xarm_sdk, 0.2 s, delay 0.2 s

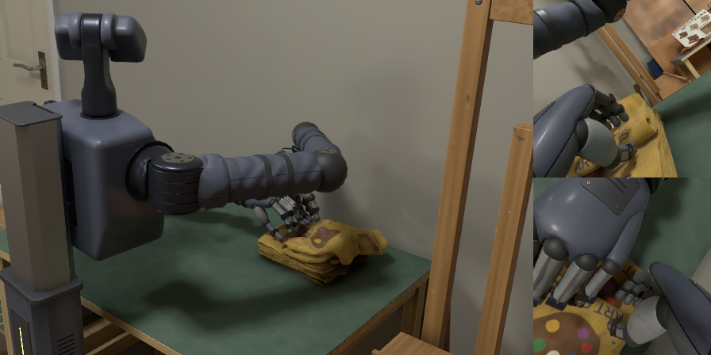R 572 -139 81, 5 -61 -79, -7 79 -62, 30, tips 15 25 124, 21 69 125, 4 69 126, -12 70 122, -28 72 109. L 464 -152 82, 7 -70 -71, -7 70 -71, 30, tips 15 -25 124, 21 -70 125, 4 -70 125, -12 -70 121, -28 -72 109. Base. Camera -672 -1185 858, 66 64 -38, 70 -71 3
right.set_servo_cartesian([571.8, -139.3, 80.9, -142.0, -0.2, -175.1])
right.set_gripper_position(262)
right.move_thumb(14.8, 24.6, 124.4)
right.move_index(21.1, 69.2, 125.2)
right.move_middle(4.1, 69.2, 125.6)
right.move_ring(-12.4, 70.4, 121.7)
right.move_little(-27.7, 72.2, 109.4)
left.set_servo_cartesian([463.9, -151.6, 82.2, -135.0, 0.0, -174.4])
left.set_gripper_position(267)
left.move_thumb(15.4, -24.7, 124.4)
left.move_index(21.1, -69.6, 125.1)
left.move_middle(4.1, -70.0, 125.4)
left.move_ring(-12.3, -70.1, 121.5)
left.move_little(-27.7, -72.3, 109.0)
base.move(0.0, 0.0, 0.0)

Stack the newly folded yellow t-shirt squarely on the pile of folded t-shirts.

right.set_servo_cartesian([572.5, -147.1, 72.3, -142.0, -0.2, -175.1])
right.set_gripper_position(265)
right.move_thumb(14.9, 24.3, 124.4)
right.move_index(21.1, 69.4, 125.2)
right.move_middle(4.1, 69.2, 125.7)
right.move_ring(-12.5, 70.4, 121.7)
right.move_little(-27.6, 72.0, 109.4)
left.set_servo_cartesian([464.5, -159.4, 74.4, -135.0, 0.0, -174.4])
left.set_gripper_position(269)
left.move_thumb(15.5, -24.3, 124.5)
left.move_index(21.1, -69.7, 125.0)
left.move_middle(4.1, -69.9, 125.4)
left.move_ring(-12.3, -70.7, 121.5)
left.move_little(-27.6, -72.1, 109.0)
